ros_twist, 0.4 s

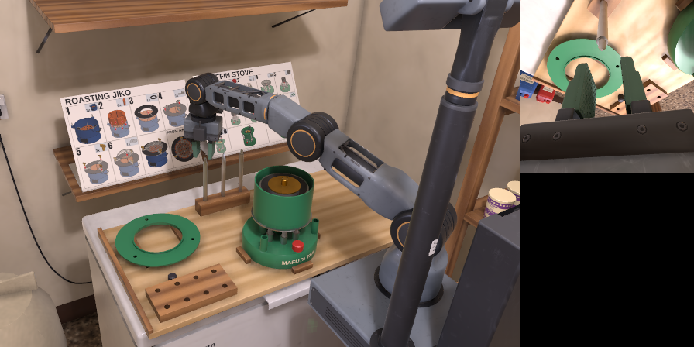R 639 246 235, -1 0 -100, -65 -76 1, 30. Base. Camera -493 789 925, 72 -47 -52, -52 -85 5

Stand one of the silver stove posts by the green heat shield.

twist: {linear: {x: 0.005, y: 0.000, z: -0.003}, angular: {x: 0.00, y: 0.00, z: 0.00}}
gripper: {position: 0.030}
cmd_vel: {linear: {x: 0.000, y: 0.000}, angular: {z: 0.000}}
